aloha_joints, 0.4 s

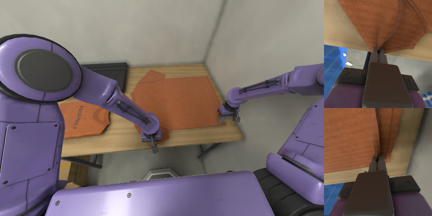R joints 138 33 -8 105 -25 -44 14, 422 -416 825, -12 0 -99, 1 -100 0, 7. L joints 135 -10 36 121 -28 -30 75, 315 30 825, -10 0 -99, 0 -100 0, 6. Torso joints 734. Base. Head -5 55. Camera 123 -6 1439, 57 -5 -82, -9 -100 0
[2.354, -0.183, 0.624, 2.106, -0.493, -0.522, 1.312, 0.07, 2.401, 0.579, -0.139, 1.829, -0.433, -0.767, 0.239, 0.07, 0.734, 0.000, 0.000, 0.000, -0.087, 0.958]

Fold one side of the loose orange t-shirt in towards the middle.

[2.352, -0.131, 0.639, 2.199, -0.465, -0.525, 1.292, 0.08, 2.429, 0.540, -0.169, 1.924, -0.396, -0.821, 0.271, 0.08, 0.734, 0.000, 0.000, 0.000, -0.085, 0.958]
